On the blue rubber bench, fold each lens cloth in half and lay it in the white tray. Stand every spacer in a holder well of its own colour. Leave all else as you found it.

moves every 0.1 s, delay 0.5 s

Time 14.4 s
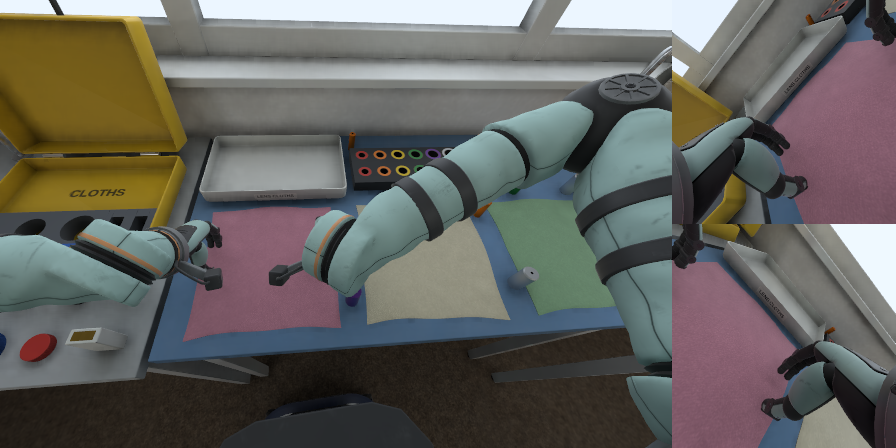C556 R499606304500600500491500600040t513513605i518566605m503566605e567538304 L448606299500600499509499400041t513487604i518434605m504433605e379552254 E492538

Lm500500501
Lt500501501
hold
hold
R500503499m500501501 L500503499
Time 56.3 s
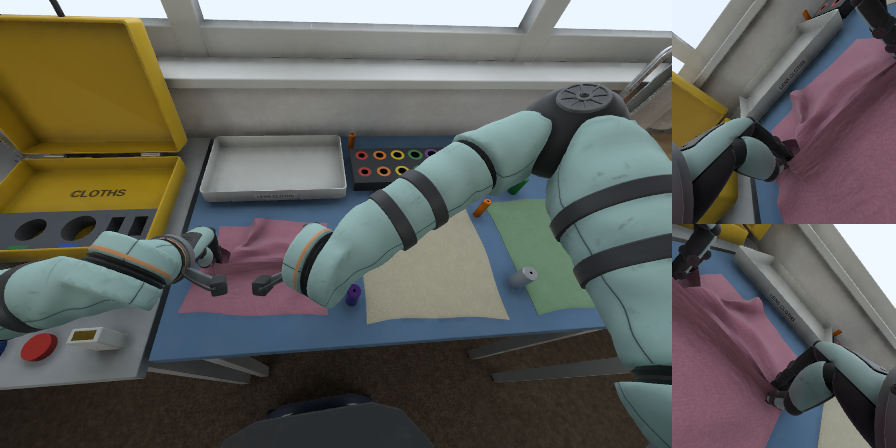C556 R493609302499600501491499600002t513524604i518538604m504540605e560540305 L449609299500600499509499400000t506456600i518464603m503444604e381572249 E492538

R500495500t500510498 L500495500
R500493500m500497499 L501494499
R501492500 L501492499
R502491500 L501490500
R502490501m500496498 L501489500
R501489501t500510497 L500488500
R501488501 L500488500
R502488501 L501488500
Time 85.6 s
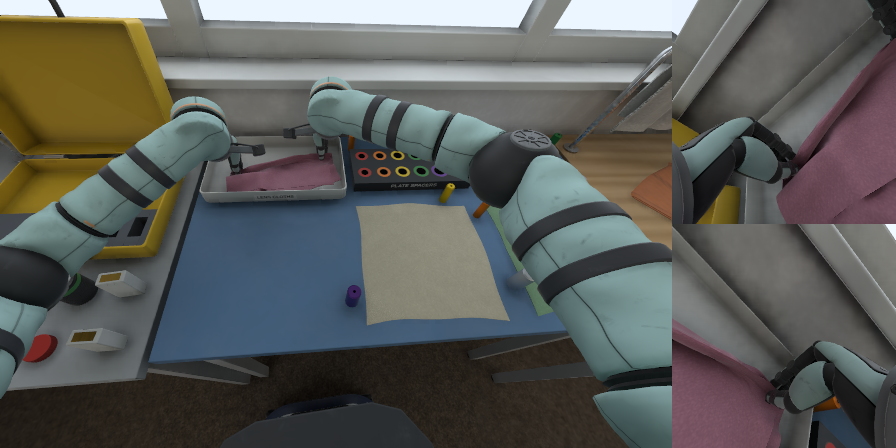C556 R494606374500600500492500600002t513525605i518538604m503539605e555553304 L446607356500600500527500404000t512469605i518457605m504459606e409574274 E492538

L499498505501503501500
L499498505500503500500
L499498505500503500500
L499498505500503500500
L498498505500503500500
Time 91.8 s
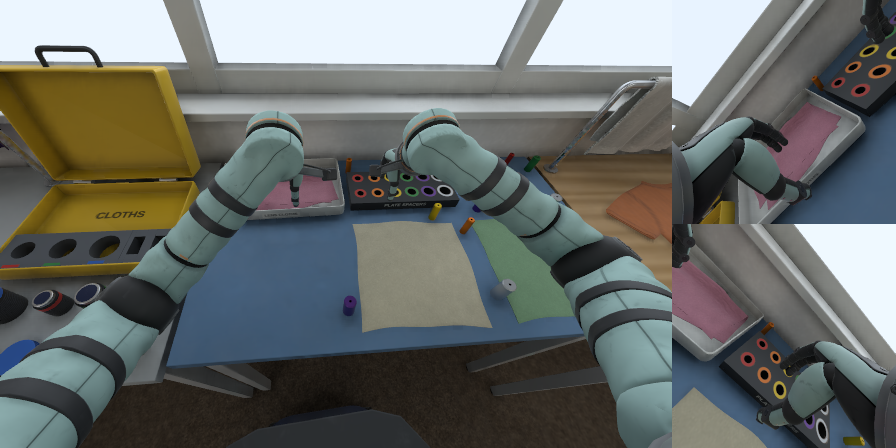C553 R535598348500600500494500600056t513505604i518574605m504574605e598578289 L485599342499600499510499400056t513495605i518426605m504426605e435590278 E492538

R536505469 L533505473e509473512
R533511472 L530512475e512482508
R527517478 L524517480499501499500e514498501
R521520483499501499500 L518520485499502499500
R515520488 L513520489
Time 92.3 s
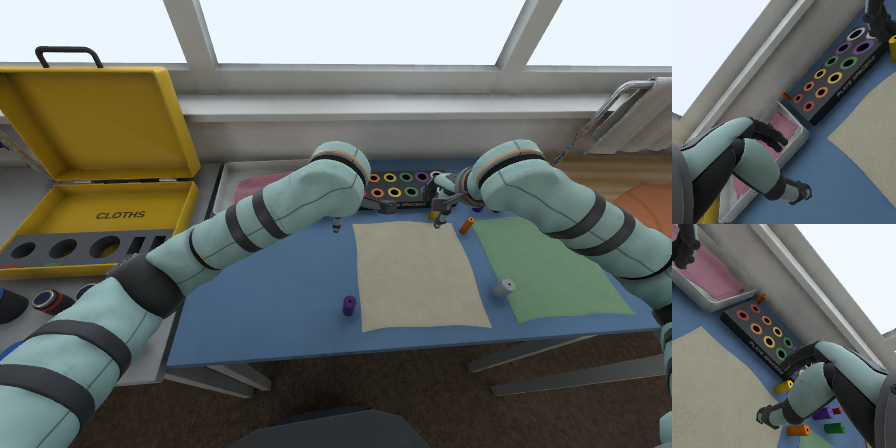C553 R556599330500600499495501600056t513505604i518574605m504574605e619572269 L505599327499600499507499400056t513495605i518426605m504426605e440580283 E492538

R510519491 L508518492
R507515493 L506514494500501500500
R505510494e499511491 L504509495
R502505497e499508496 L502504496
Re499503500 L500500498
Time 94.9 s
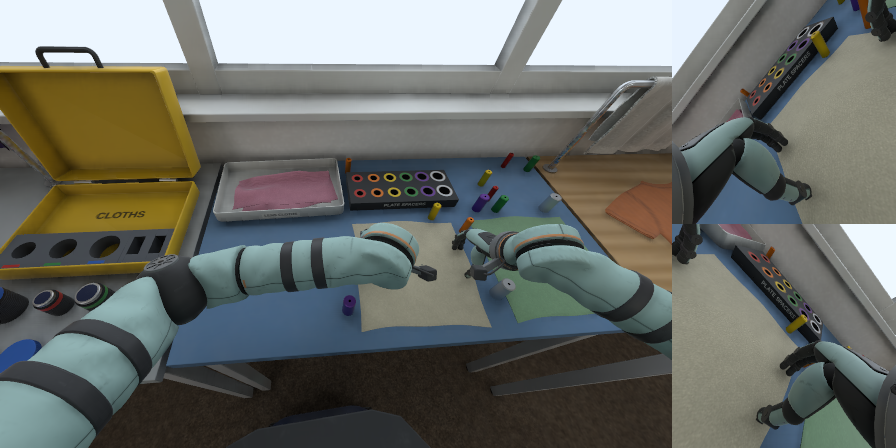C553 R572620318501600498496502600056t513505604i518574605m504574605e628579244 L520621316500600498504498400056t513495605i518426605m504426605e447584281 E492538

R500499490 L500498490
R500499490 L500499490m500502500
R500499489m500496500 L499499490m500501500
R500499489 L500498489
R500499491m499495500 L500498490
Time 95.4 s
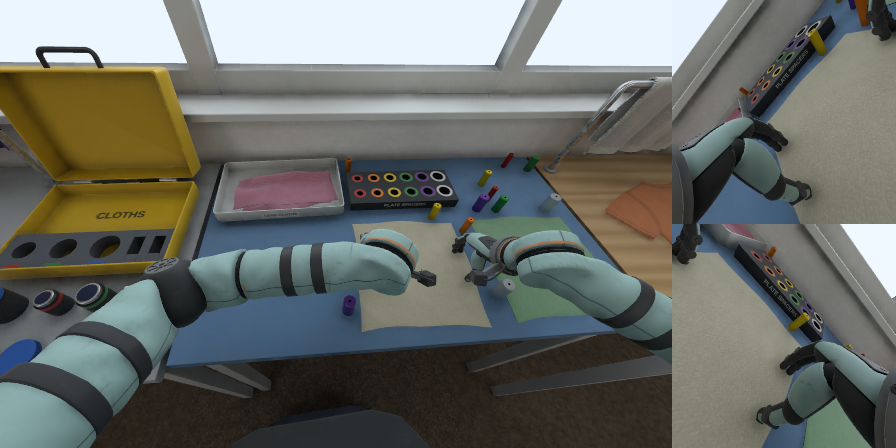C553 R572621315501600499496501600058t513505604i518574605m504576605e628579242 L520621313500600498504498400057t513495605i518426605m504425605e447585281 E492538

R499499492 L499499492
L499499495
hold
Rm500496499
R500499498
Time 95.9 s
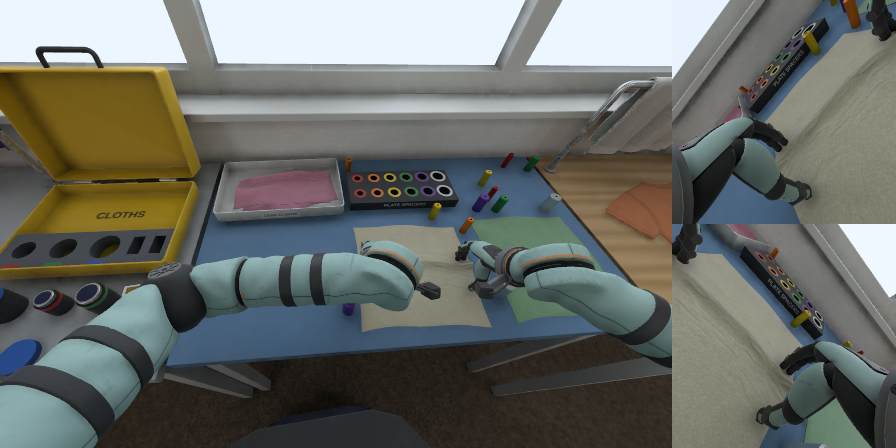C553 R572621311501600499496501600057t513505604i518574605m504575605e630577238 L521621308500600498504498400056t513495605i518426605m504426605e447587280 E492538

Rm501497500
hold
Lm500501500
Rt500503500i500496500m500496500 Lt500497500i500503500m500503500
R499498500501500500500t500509500i500491500m500491500 L499498500501500500500t500492500i500509500m500509500
R499498501502500500500t500513500i500487500m500488500 L499498501502500500500t500488500i500513500m500512500
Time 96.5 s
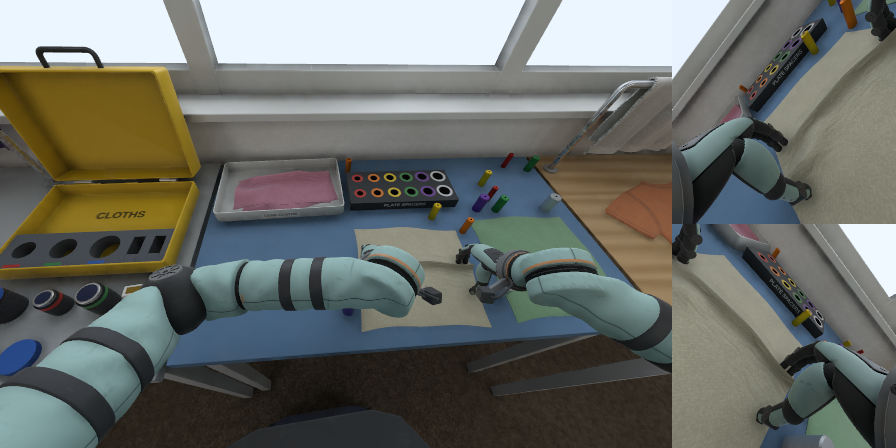C553 R572621309501600498496502600056t513505604i518574605m503572605e630577237 L520621307500600498504498400056t513495605i518426605m504426605e447587280 E492538

R500498502t500512500i500488500m500489500 L499498502502500500500t500489500i500512500m500512500
R500498502t500510500i500495500m500495500 L499498502i500504500m500504500
R499498502t500503500i500495500m500497500 L499499502t501487498i500508499m500505499
R499498502t500503500 L499499502t502474492i500517495m500509497
R499498502t500502500m500498500 L499498502t504465485i499524491m500514495
R499498502t501513497i499492498m500495499 L499498502t503473487i499520492m500513496
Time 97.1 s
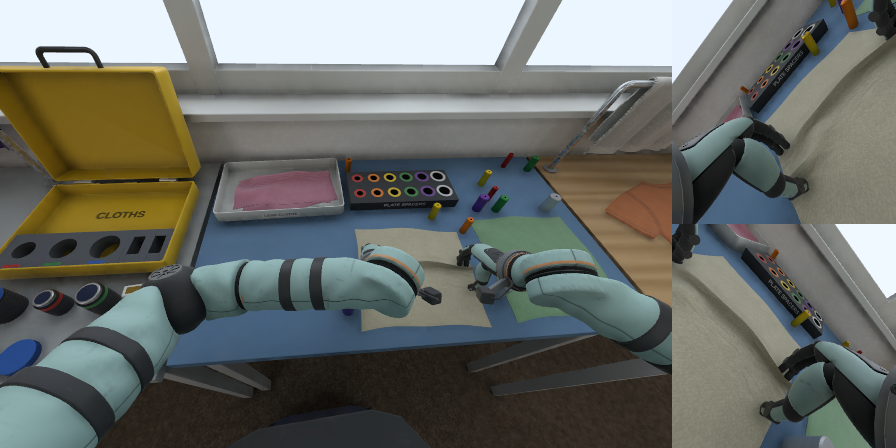C553 R572621310501600500496500600034t513515604i518562605m503561605e630578237 L520621308499600500504500400036t513486605i518437605m504436605e447587280 E492538

R499498502t500502500i500498500m500499500 L499499502t501490496i500508498m500507499
R499498502t500499500i500501500m500501500 L499499502t499520507i501489504m500492504
R499498502i500504501 L499498502
R499498502
hold
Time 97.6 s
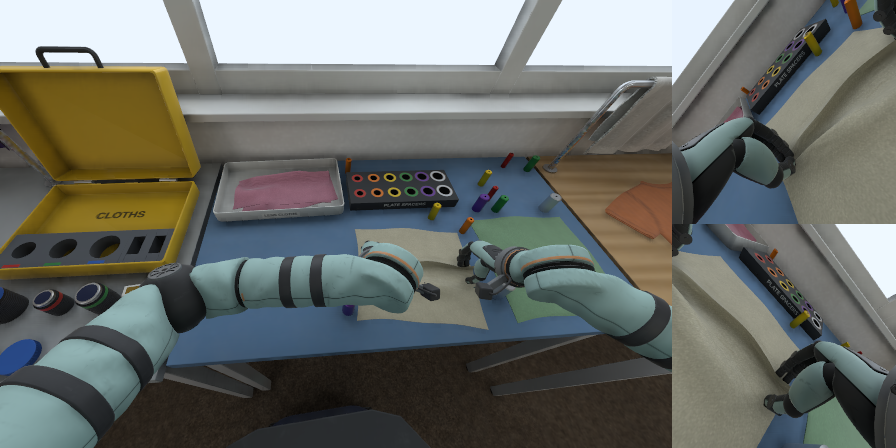C553 R572621312501600500496500600022t513522604i518556605m503557605e629578239 L520621310499600500504500400000t514459597i516453601m504450601e447586280 E492538

hold
hold
hold
R499500500t500498500i500501500m500501500
R499501502499500501500t500493500i500507500m500507500
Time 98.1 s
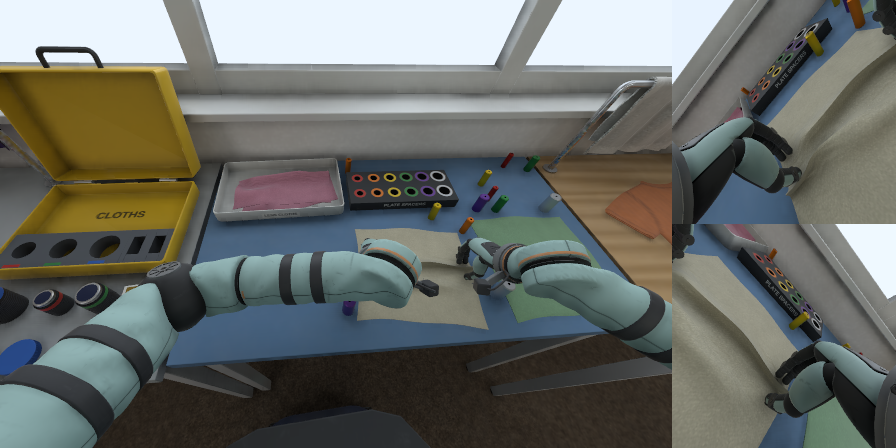C553 R572621313501600500496500600024t513521604i518557605m503558605e629578240 L520621311499600500504500400022t513478604i517443605m503443605e447586280 E492538

R500500502t500487500i500512500m500512500
R500500502t500480500i500521500m500520500
R499500503t500478500i500525499m500523500
R499500503t500484499i500523498m500521499
R500500503t500495500i500517497m500516499
R500500503t500502500i500510498m500512499
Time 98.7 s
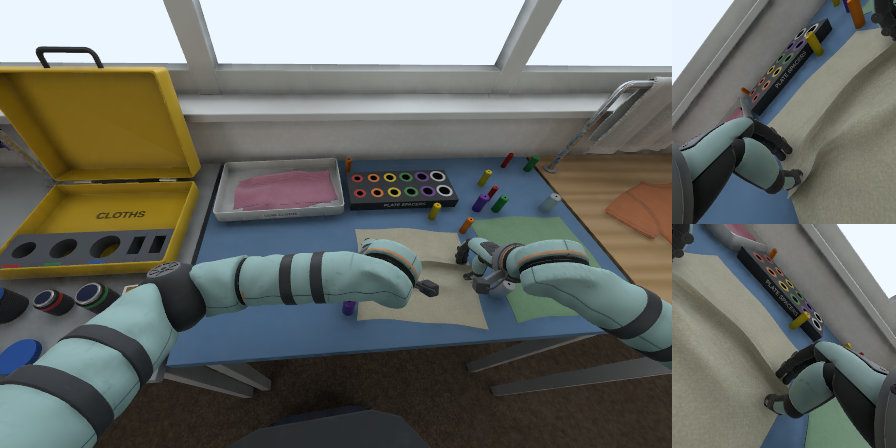C553 R572621314500600499496501600029t513518604i518559605m503560605e629579241 L520621311499600500504500400024t513479604i517443605m503443605e447586280 E492538

R499500503t500507501i500494501m500497501
R499499502t501517501i500483503m500488501
R499499502t502529499i500474502m500483500
R499500502t502532497i500475500m500482500
R500500502t501522496i500482498m500485499
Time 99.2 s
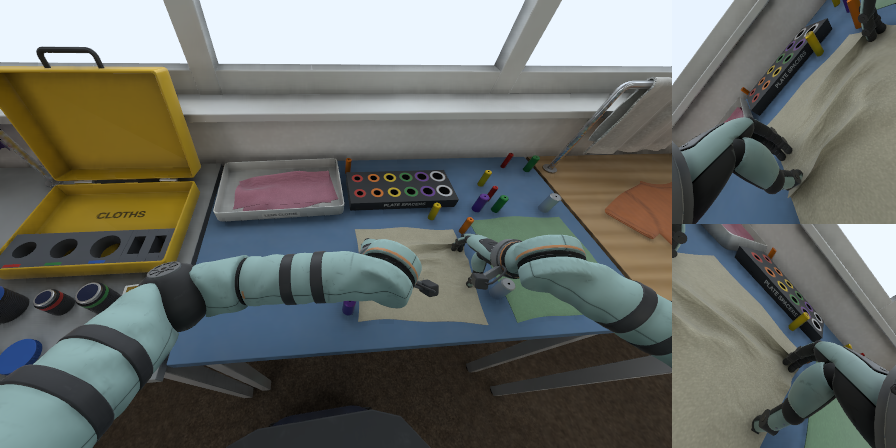C553 R572621316500600499496500600078t513497604i518587604m503586604e628579242 L520621311499600500504500400024t513479604i517443605m503443605e447586280 E492538

R500500501t501513496i500483497m500485499
R500500501t499487501i500500499m500496501
Rt499479503i500512501m500506502
R499499500t499474503i500524501m500518502
Rt499477501i500526499m500523501
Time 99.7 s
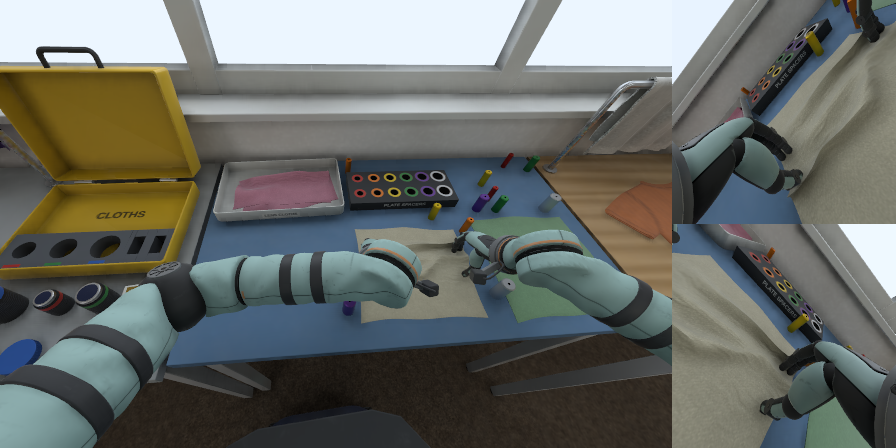C553 R572621318500600500496500600032t514524604i518567606m503570604e628579244 L520621311499600500504500400024t513479604i517443605m503443605e447586280 E492538

Rt500481499i500522498m501522500
Rt500486498i500508499m501519499
Rt500493499m500515499
Rt500501500i500495501m500512499
Rt500505501i500494501m500508499
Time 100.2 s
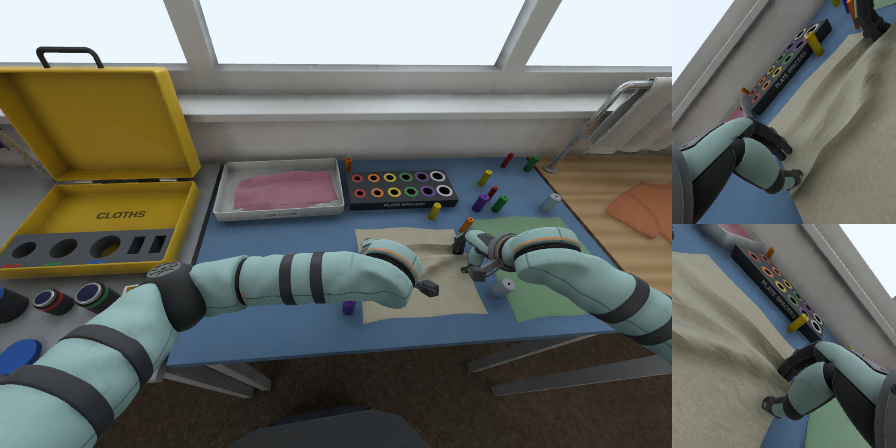C553 R572621319500600499496501600048t513510605i518572606m503568605e628580244 L520621311499600500504500400024t513479604i517443605m503443605e447586281 E492538

Ri500493501m500504500
Ri500493501m500502500
Rt500502500m500499501
Rt500502500m500498501
R500498499t500502500m499496501 L499499499498500499500
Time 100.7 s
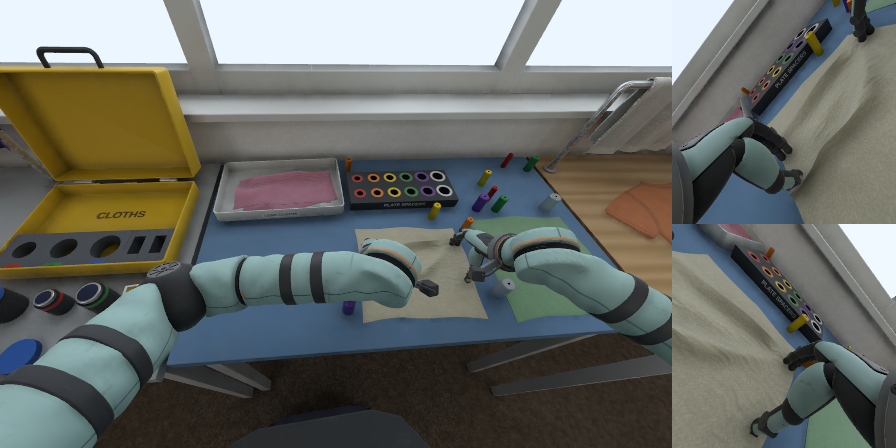C553 R572621319500600500496500600077t513495604i518584604m504586604e628580244 L520621311499600500504500400024t513479604i517443605m503443605e447586281 E492538

R500496499m499495501 L499500500496500499500
R499496499i501500500m499494501 L499500501
R499496499501500500500i500501500m500495501 L499500502
R499496500i500502500m500497500 L499500504
R499497501501499500500 L499499507
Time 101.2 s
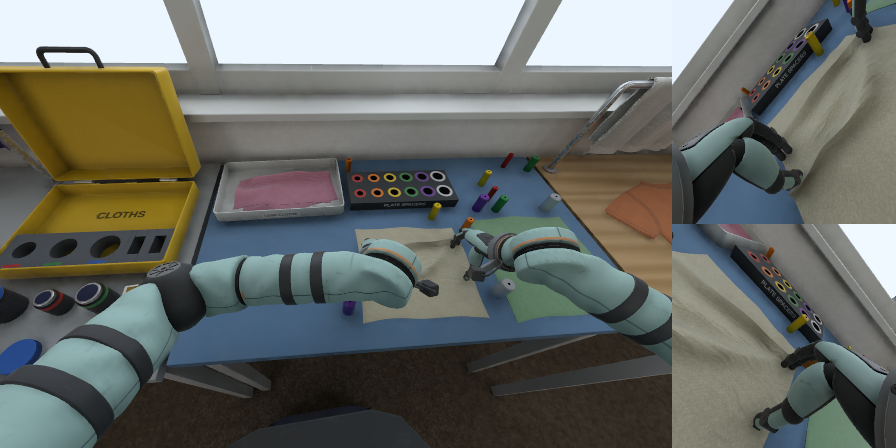C553 R572621319500600500496500600069t513500604i518577606m504586605e628579244 L520621311500600499504499400024t513479604i517443605m503443605e447586280 E492538

R499498501 L499499508i501497501m500498501
R499498501501499500500 L499499508i501496501
R499498501502499500500 L499499508m500497501
R499498501 L499500508i501495501
R499498501501499500500 L499500506
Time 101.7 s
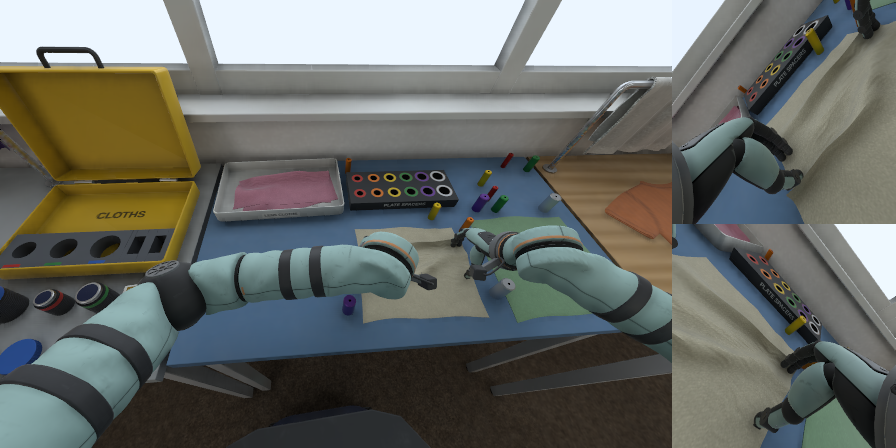C553 R572620319500600501495499600066t513500604i518578606m503579606e628579244 L520621313500600497504497400022t513479604i517445605m504444605e447585281 E492538

L499499503i500495501
L499497501m499497501
R499499500 L499495500i500495501
L499495499
Li500502500m500501500
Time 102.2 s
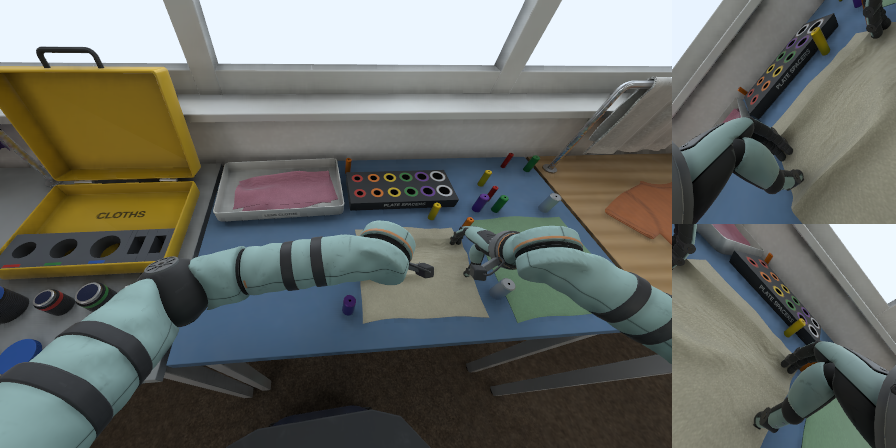C553 R572620320499600503494497600066t513500604i518579606m503579605e628580244 L520621318500600497504497400022t513479604i518444605m504443605e447584282 E492538

hold
hold
hold
Rt500502500i500499500m500498500 L499497498t500502500i500499499m500498499
Rt500508500i500494500m500492500 L500496497501499500500t500506500i500495499m500495499
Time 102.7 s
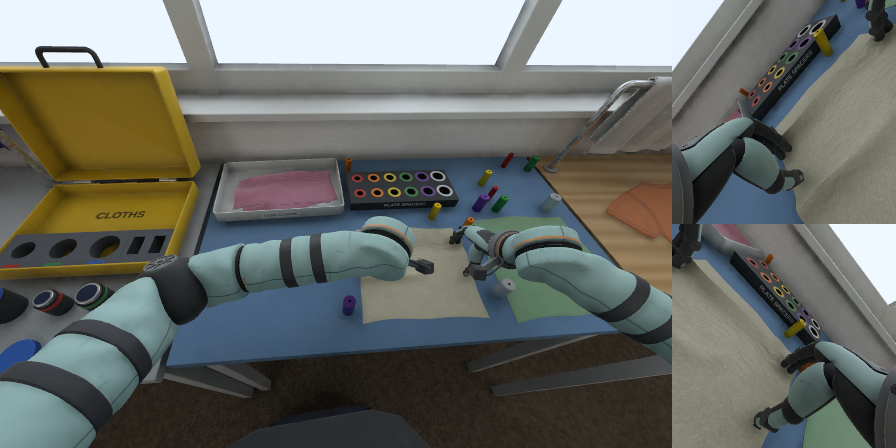C553 R571620320499600503493497600066t513500604i518579606m503579605e627580244 L520620318500600497504497400026t513479604i518439606m503441606e447584281 E492538

R500498498t500512500i500489500m500488500 L500495496502499500500
Rt500512500i500489500m500488500 L500495495502499500500i500496500
R499498498t500510500i500490500m500493500 L499496495502499500500
Rt500503500i500496500m500495500 L499497495502499500500
R499498498t500503500i500496500m500496500 L500498495502499500500
Ri500497499m500498499 L500500495502500500500
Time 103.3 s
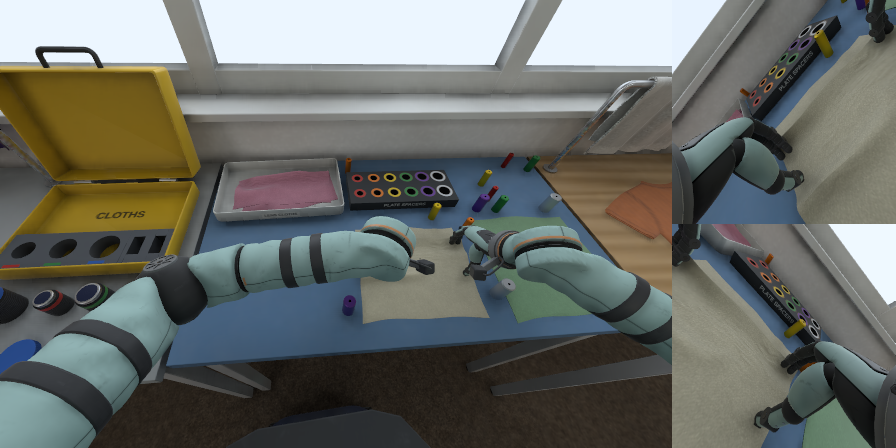C553 R572620320499600503493497600059t513504605i518575606m503575606e628580244 L520619317500600498505498400030t513482604i518439605m503439605e447584281 E492538

R500499498t501512498i500490498m500495499 L500501495502500500500
Rt500502500i500497500m500498500 L499502496
R499500499t500499500i500501500m500500501 L499502498501499500500
R499501499 L499503499
R499501499i500503500m500501500 L500503499500500500500
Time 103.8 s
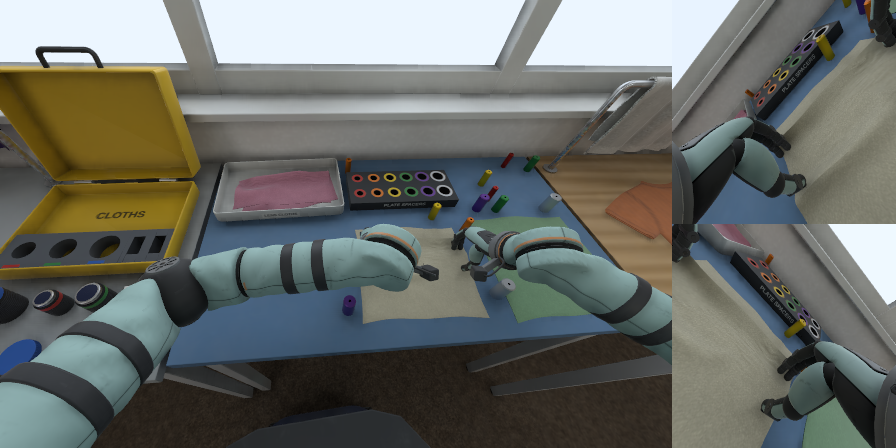C553 R571620320499600503493497600037t513515605i518564606m503564606e628579243 L520618315500600501506501400035t513485604i518437605m503437605e448585281 E492538

R499501499 L500502499
L499501499
hold
hold
R499500499499500500500 L499500499499500500500
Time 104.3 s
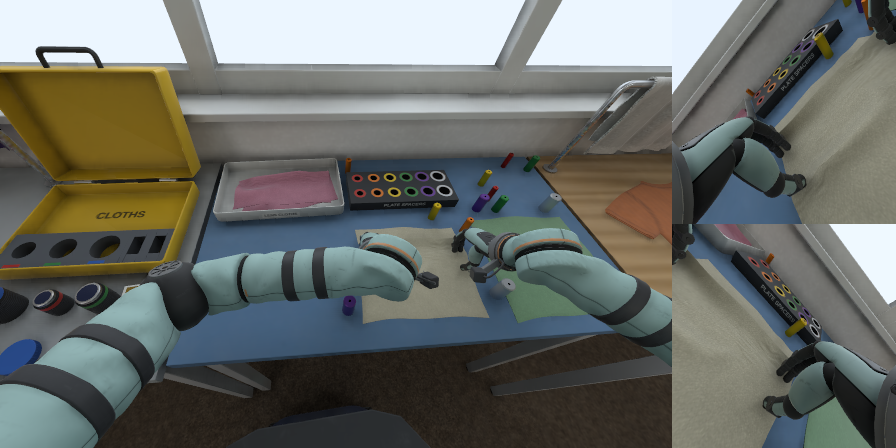C553 R572621320499600503493497600033t513517604i518562605m503562606e627580243 L520621315500600503507503400035t513485604i518437605m503437605e448586280 E492538

R499500499497500499500 L499500499497500500500
Rt500498500
Lt499501501
Lt499501501m501499501
hold
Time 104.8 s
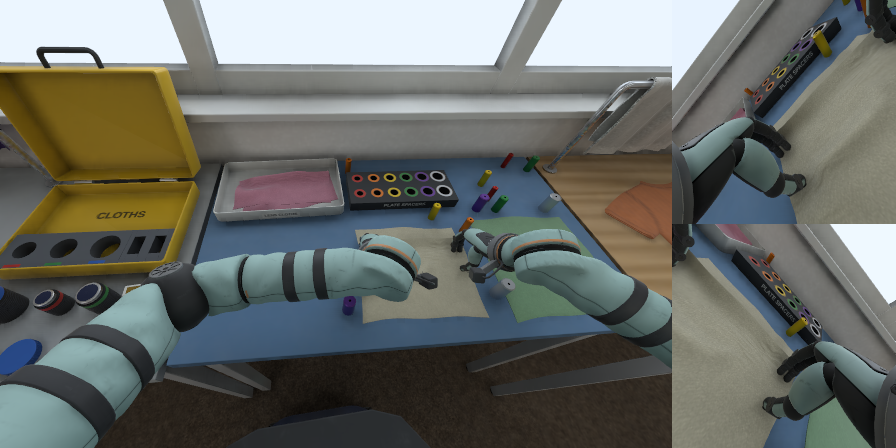C553 R572621320499600503493497600033t513517604i518562605m503562605e627580244 L520621315500600503507503400035t513485604i518437605m503437605e448586280 E492538

Rt500501500i500498500m501498500 Lt499498500i500502500m500502500
R500500497t500508500i500492500m500492500 L500500496t500492500i500508500m500508500
R500500494t500504500i500495500m500496500 L500500494t500491500i500509500m500509500
R500500493t501514497i500492498m500494498 L499500494t501486497i499508499m500505499
R500500494t503527491i499484495m501489497 L499500495t503472490i499516495m500509497
R500500495t504534485i499479492m501486496 L500500496t504463482i499522491m500512495
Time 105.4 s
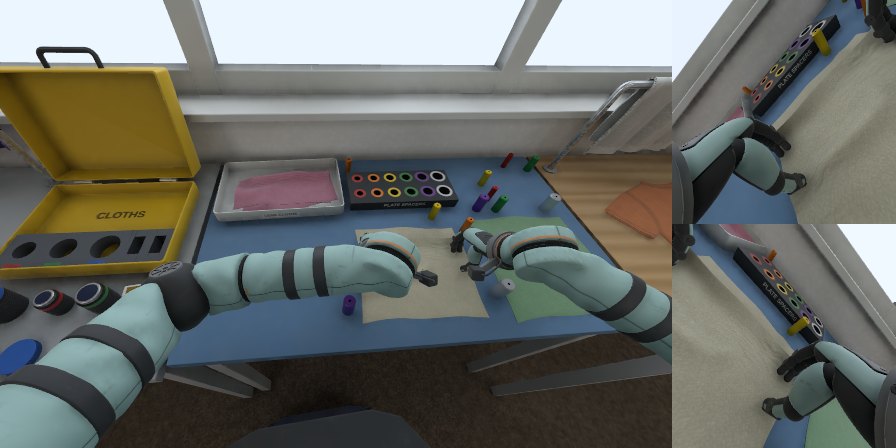C553 R571621320500600500493500600034t512516604i518562605m503562605e627580245 L520621315500600500507500400034t513484605i518437605m504437605e448586280 E492538

Rm500488496 L500499496t503472485
R499498497t502517491i500487495m500490497 Lt503479488i499516493m500508497
Rt502516492i500486494m500489497 L499498497t502483490m500504499
Lt501486493i498515494m501503500
Rt502510495i497490496 Lt501490496i499513496m501502501
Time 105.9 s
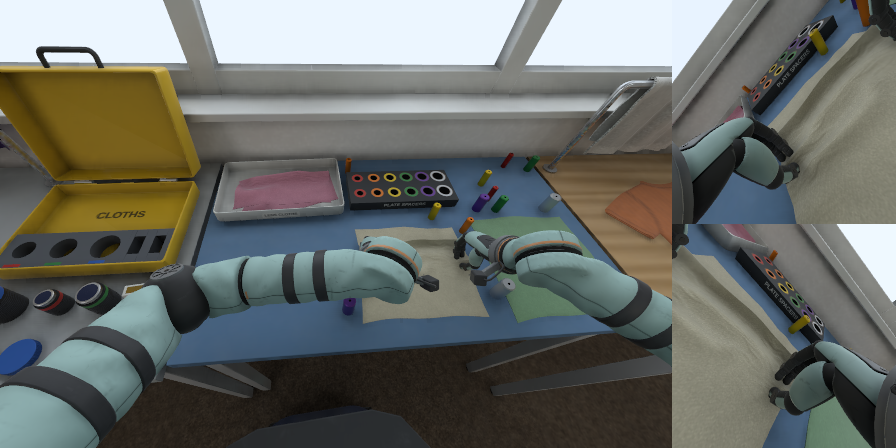C553 R572621317500600500493500600000t514539599i517547602m504554603e628579243 L521622312500600500507500400000t514462600i518451603m503449603e448587280 E492538

Rt501502500i496499501m501492498 L499499499t501495499i499510497m500501501
Rt499477510i498514506m500506503 Lt500498500i498507498m500500501
Rt500478509i498517506m500508504 Lt499501501i499505499m500499501
Rt501478509i499518506m500509504 Lt499503502i499504499
Rt501479508i499519505m500509503 Lt499505502i500503499m500498501
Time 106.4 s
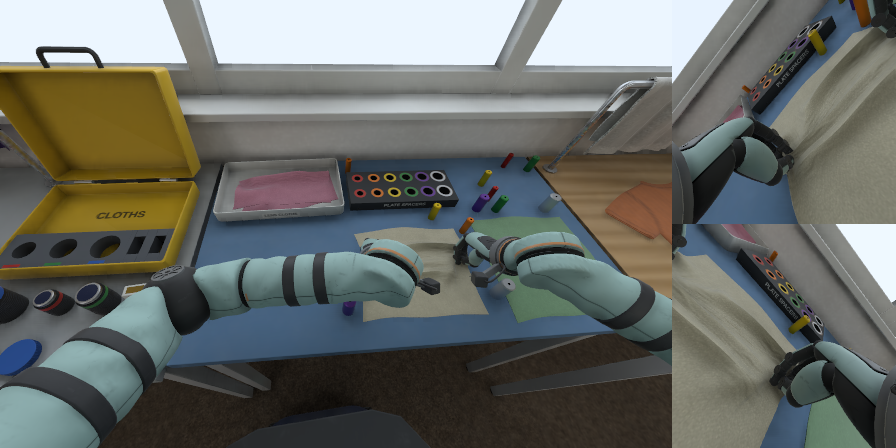C553 R572621317500600500493500600000t514550595i520537599m503546602e628579242 L521622312500600500507500400000t514460600i519450604m504453602e448587280 E492538

Rt502479508i498520505m500509503 Lt499505502
Rt502485505i499511502 Lt500504502i500501500
Rt501488503i500505501 Lt500503501
Rt500487503i501502500m500502501 Lt500503501i500499501m500499501
Rt500486503i501501500
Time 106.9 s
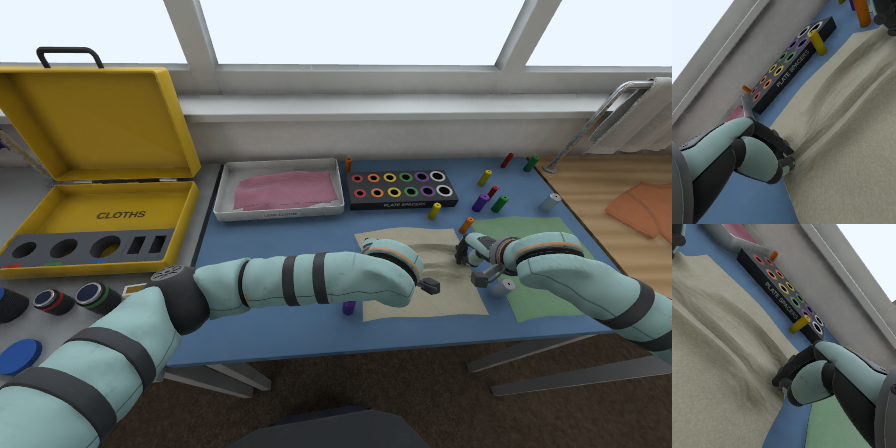C553 R572621317500600500493500600000t511540601i517550605m503550605e628579243 L521621312500600500507500400000t513463602i518450605m504452604e448587280 E492538

Rt500486503i501500500m500501501
Rt500489502i501499500m500501500
Ri501498499m501500500
R500500499499500500500i500497499 Lt500497499i500502499m500501499
Rt500490501i500496499m500499500 Lt500494498i500504498
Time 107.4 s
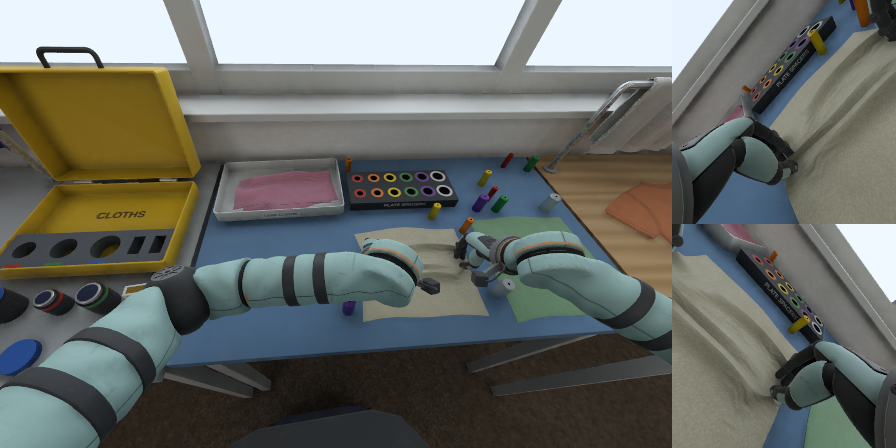C553 R572621317500600500493500600015t513529604i517557606m503554606e628579243 L521621312500600500507500400003t513467604i518452605m504451605e448587280 E492538

R499500498
Rm499498500 Li500503499m500501500
R500498499t499492501i500499500
Rt499494501
Rm500500499
Rt499499500
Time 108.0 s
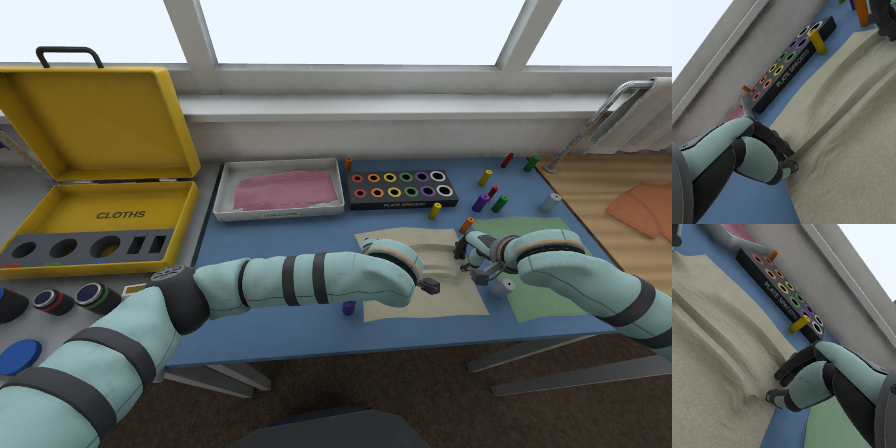C553 R572621317500600499493501600015t513525605i518553605m504553606e628578243 L521622312500600500507500400000t513465603i518453604m504452604e448587279 E492538

Rt499500500
Rt499499499i500502500m500503500
Rt499493499i500508500m500508500
R499498498t499486498i500513500m500513500
R499498497t499480498i500517500m500517500
R499498497t500485499i500515500m500515500
R500498497t500494500i500510500
R500498497
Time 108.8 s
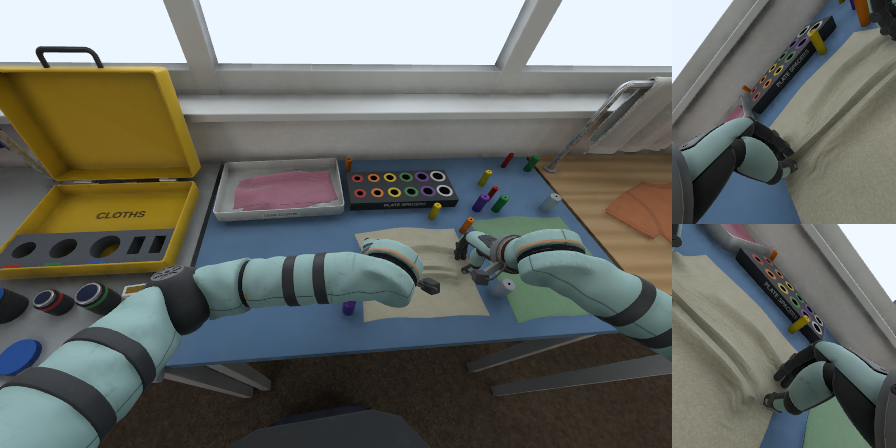C553 R572621317500600499493501600019t513521605i518553605m503553605e628578243 L521621312500600500507500400000t513465603i518452604m504453604e448587280 E492538

R499498497t500502501
R499498497
R500499497
R500500496
R499501496
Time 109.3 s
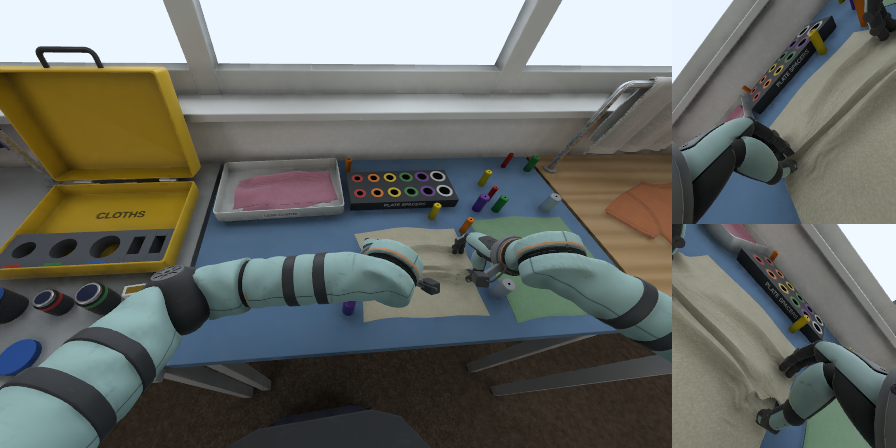C553 R572621316500600499493501600057t512503604i518572605m503572605e629578242 L521621312500600500507500400000t513465603i518452604m504453604e448587280 E492538

R499502497
R499502497
R499504497
R500505498
R500506498t501499500m501499501
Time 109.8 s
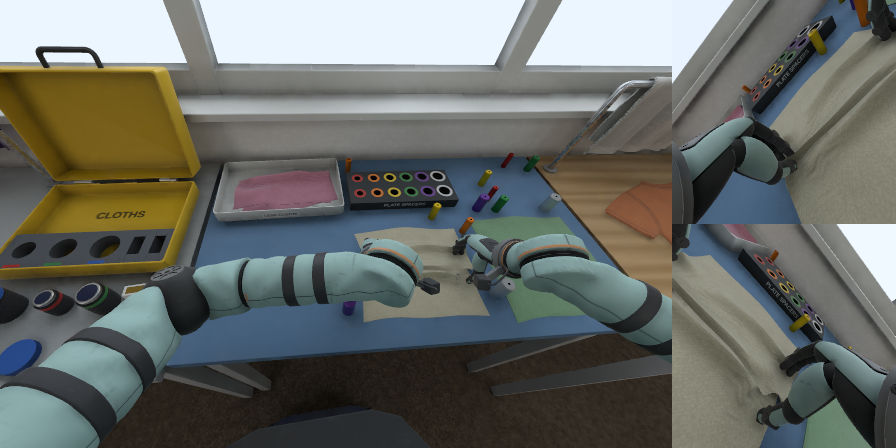C553 R572621315500600500493500600056t512505605i518573605m503573605e629578241 L521622312500600500507500400000t513465603i518452604m504453604e448587280 E492538

R500507500
R499507502m501498501
R499506504t502500500i500499500
R499506507
R499506509i500502500m501502501
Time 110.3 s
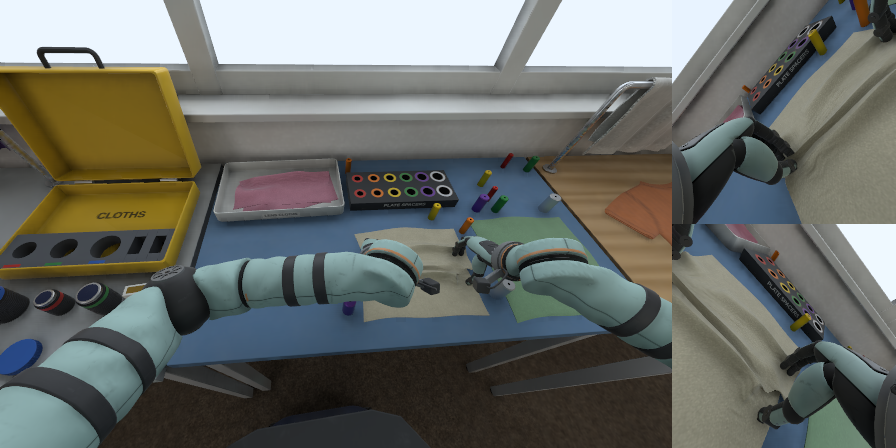C553 R572622315500600500493500600057t512506604i518574605m503575605e629578241 L521622312500600500507500400000t513465603i518452604m504453604e448587280 E492538

R499506511i500506500m501505502
R499506511t501505501i501510501m501508502
R499506510t501506500i501514500m501510502
R500506507t501507501i501516500m501513502
R500505505t501508501i501518500m500514502
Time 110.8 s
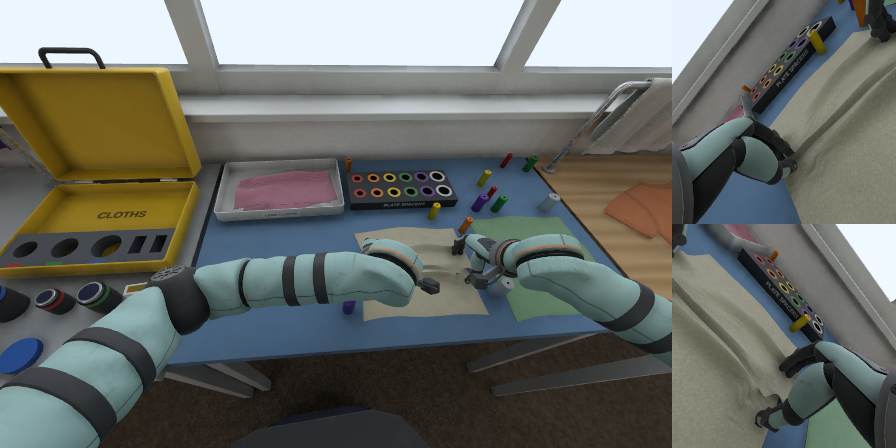C552 R572622318500600501493499600054t513501604i517567605m503568604e628580244 L521622312500600500507500400000t513465603i518452604m504453604e448587281 E492538

R500503503t500508501i501519500m500516502
R500501502t500508500i501516499m500516501
R500501501t500507500m499516501
R500501500t500503500i500508499m499508501
Rt500503500i499496501m499497500
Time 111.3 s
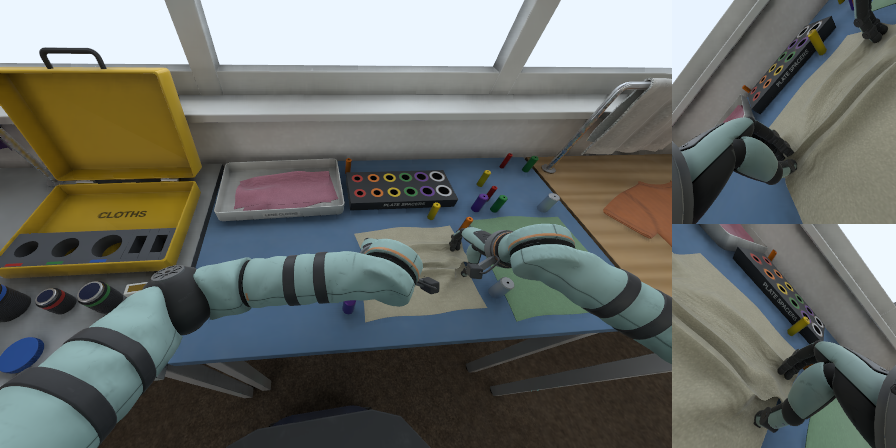C552 R572622321500600500493500600052t513502604i518566605m504566604e627580247 L521622313500600500507500400000t513465603i518452604m504453604e448587281 E492538

Rt500506500i499490501m499493500
hold
hold
Ri500497500m499493500
Rt500502500i500499500
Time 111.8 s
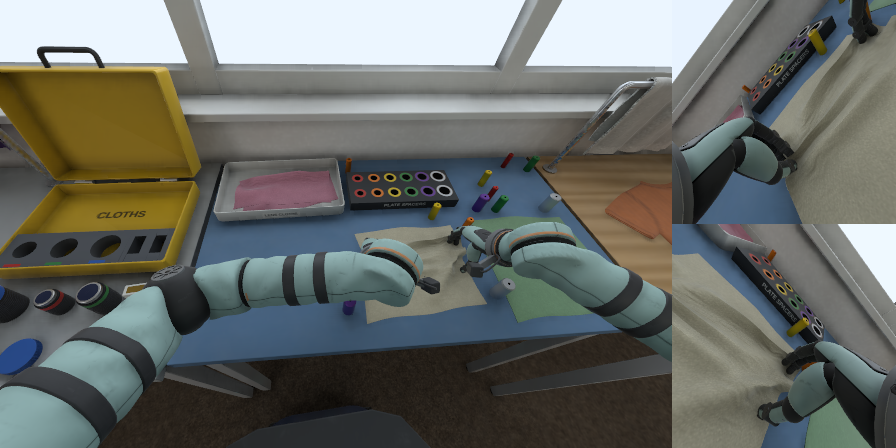C553 R571621321500600500493500600060t513508605i518584605m504577605e627580246 L521622312500600500507500400000t513465603i518453604m504453604e448587280 E492538

Rt499500500
hold
Ri500501500m500495500
R500501500500500500500t499496500i500503500m500499500
R500501502501500500500t499488500i500509500m500507500
R500501503t499482499i500511500m500514500
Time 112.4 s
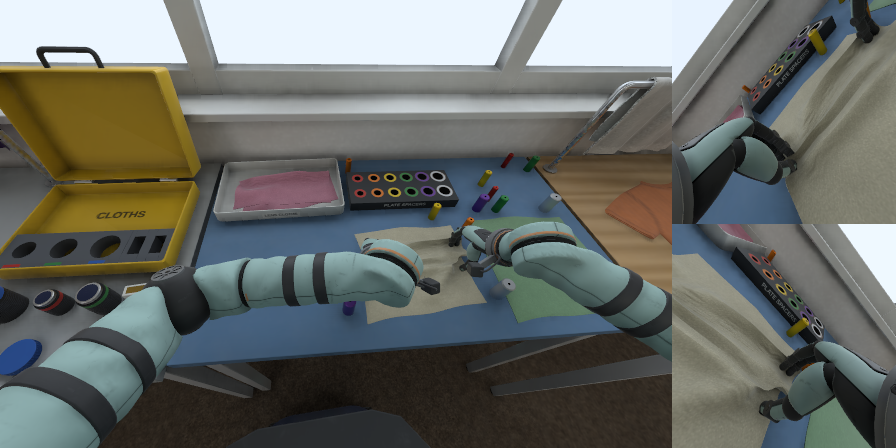C553 R571621321500600500493500600049t513511605i518572606m503573605e627580246 L521622312500600500507500400000t513465603i518453604m504453604e448587280 E492538

R500501503t499482499i500512499m500516500
R500502502t499481497i500509498m500513499
R500501502t499484496i500506498m500510499
R500501502t500487496i500504499m500508499
R499501502t500491496
R499501502t500501500i500504498m499507499
R500500502t500505502
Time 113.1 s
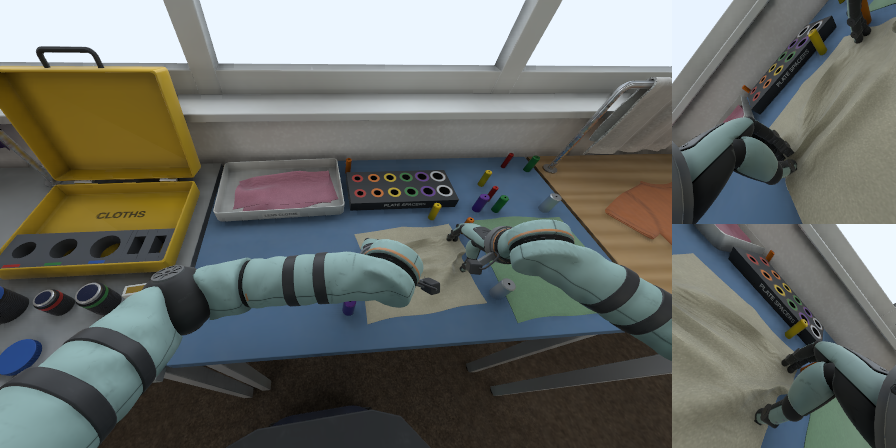C553 R571621323500600501493499600073t513499605i518585606m504584606e627580247 L521622312500600500507500400000t513465603i518453604m504453604e448587280 E492538

R500500501i500502499
Rt500504502
Ri500501500
Ri500499501m499503500
hold
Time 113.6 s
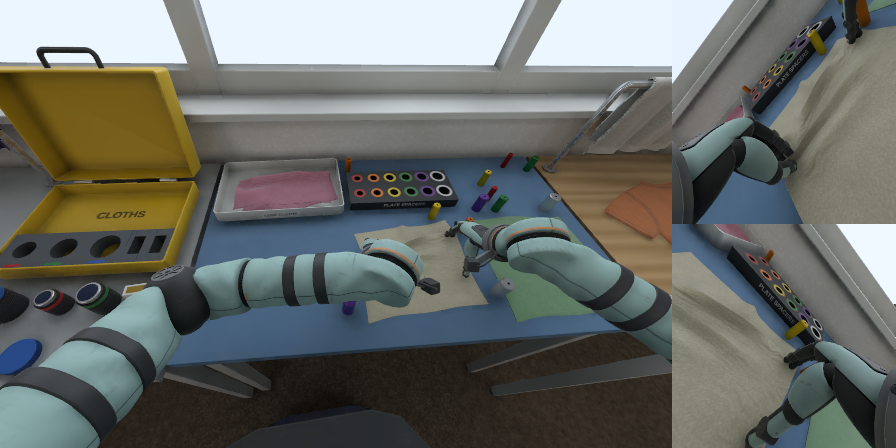C553 R571621324500600502493498600081t512486602i518589604m504588605e626581248 L521622312500600500507500400000t513465603i518453604m504453604e448587280 E492538

R500497500t501502501i500498500
R500495500500499500500i500498500m498502500
R500495500t500501500i500499500
Rm500498500 L499498499
Rt500499500i500500501m501496500
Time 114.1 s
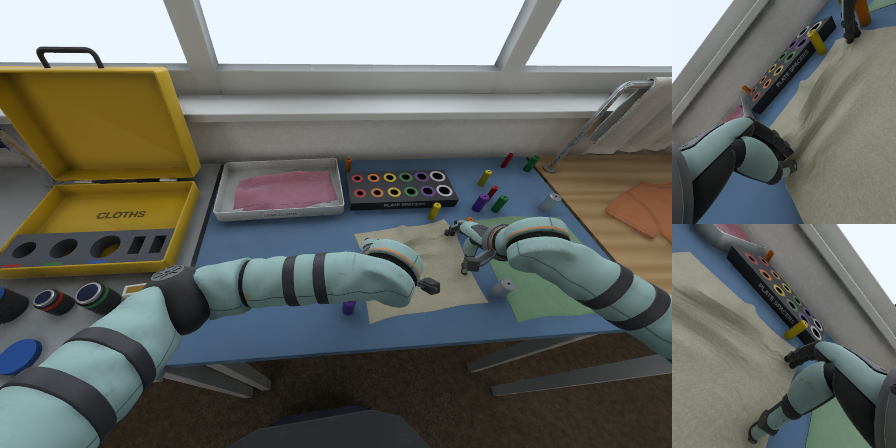C553 R571622324500600501493499600081t512490603i518590604m504590605e626581248 L521622312500600500507500400000t513465603i518453604m504453604e448587280 E492538

R499498498
Rt500502500i500498501m501498500
R499496499t500510501i500490501m500494500
R499494500t500514500i500487500m500489500
R499494500499499500500t500513500i500489500m500487500
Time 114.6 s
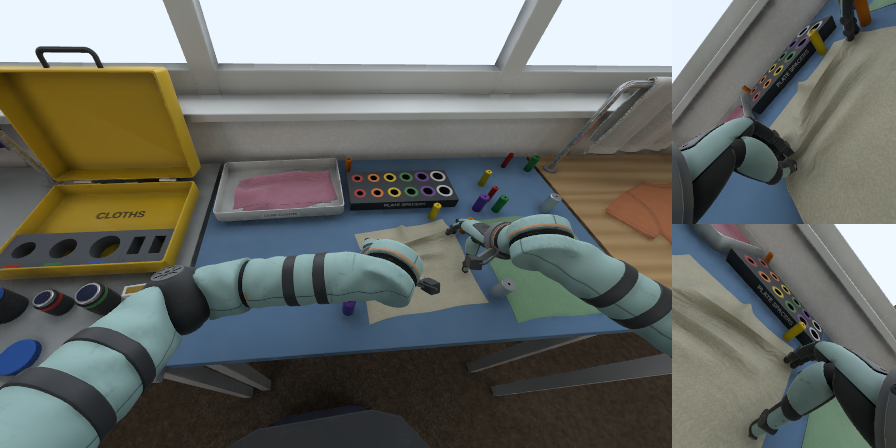C553 R571620324500600501492499600081t513492604i518588604m503591605e626580248 L521621312500600500507500400000t513465603i518453604m504453604e448587280 E492538

R499495500t500511500i500491499m500488500
Rt500512500i500489500m500488500
Rt500508500i500489500m500488500
R499498500500499500500t500506500i500495500m500495500
Rt500503500i500496500m500495500
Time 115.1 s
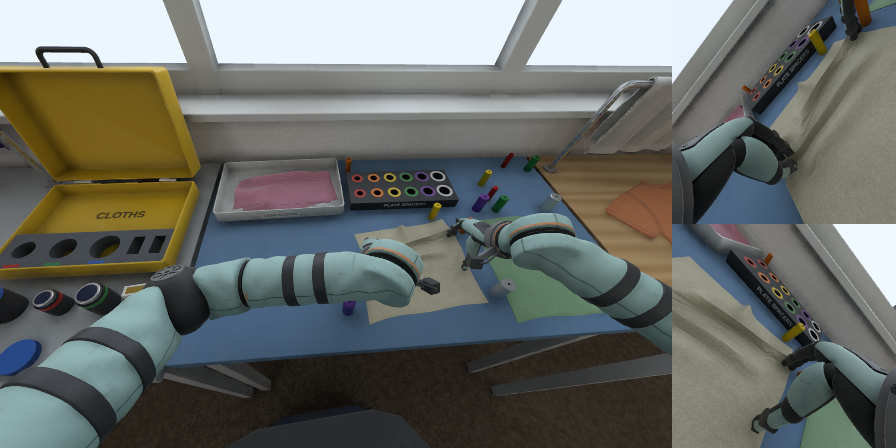C553 R571619324500600501492499600065t513502605i518577606m503581605e627579249 L521621312500600500507500400000t513465603i518453604m504453604e448587280 E492538

Rt500504500i500497500m500499500
R499499499501499500500t500499500i500499500
R499500500t500504500i500497500m500498500
R499500500500499500500t500499500i500501500
Ri501500500
